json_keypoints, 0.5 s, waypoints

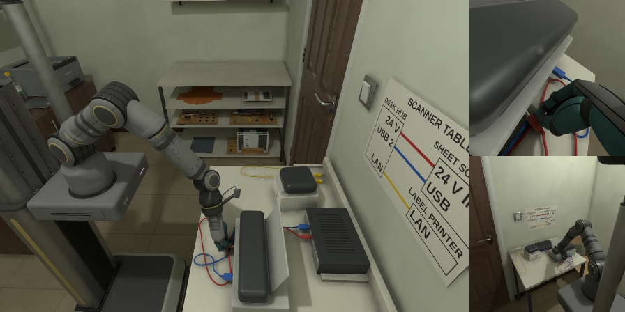R 515 -133 814, 25 16 -95, -4 -98 -18, 0, tips 13 40 102, 19 44 104, 5 44 103. Base. Camera 573 -597 1494, -5 81 -59, 100 4 -2
{"arm": {"points": [484.2, -152.3, 928.7, 515.0, -122.8, 816.0, 514.2, -142.4, 812.5], "thumb": [13.1, 39.6, 101.7], "index": [19.1, 44.1, 104.1], "middle": [4.7, 44.3, 102.6]}, "base": [0.0, 0.0, 0.000]}

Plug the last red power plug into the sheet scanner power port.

{"arm": {"points": [489.1, -151.9, 928.6, 519.6, -122.8, 815.8, 518.8, -142.5, 812.3], "thumb": [12.8, 36.8, 104.3], "index": [20.3, 42.2, 105.2], "middle": [5.0, 43.2, 105.0]}}
